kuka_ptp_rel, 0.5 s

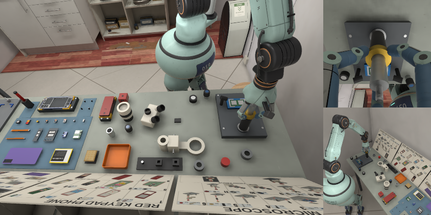R joints 24 30 106 3 39 140, 438 -198 953, 0 0 -100, -97 -24 0, 35, tips 0 -23 146, 22 13 146, -24 14 146. Torso joints 311. Base. Camera 549 -637 1514, -52 34 -79, 67 73 -13

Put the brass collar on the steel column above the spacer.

PTP_REL {A1 -0.04, A2 1.33, A3 -0.08, A4 0.08, A5 -1.21, A6 -0.07}
GRIP(21.8)
SET_thumb({thumb_x 0.0, thumb_y -11.5, thumb_z 5.0})
SET_index({index_x 14.2, index_y 8.4, index_z 6.4})
SET_middle({middle_x -15.3, middle_y 7.7, middle_z 6.4})
